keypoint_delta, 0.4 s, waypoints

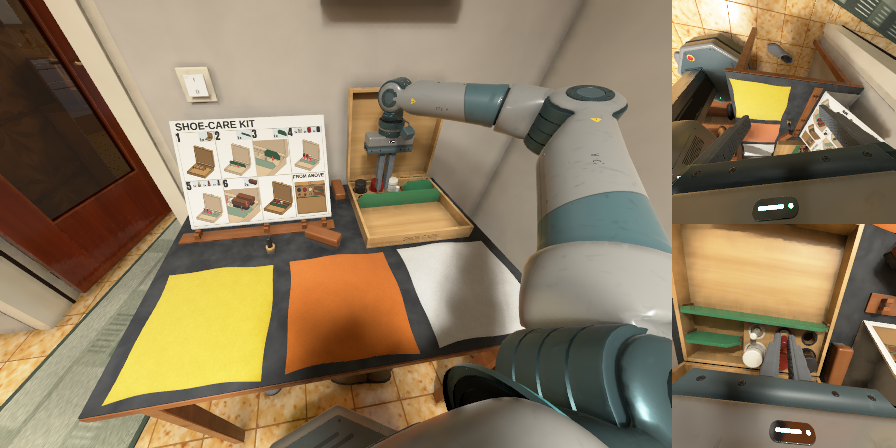R 149 387 628, 0 100 0, -99 0 -14, 13. L -525 177 231, 45 87 22, -45 0 89, 128. Head -26 41. Camera 459, 0 66 75, 100 0 0

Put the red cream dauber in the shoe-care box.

R500508500496500499506500501 L500500500500500500500500500
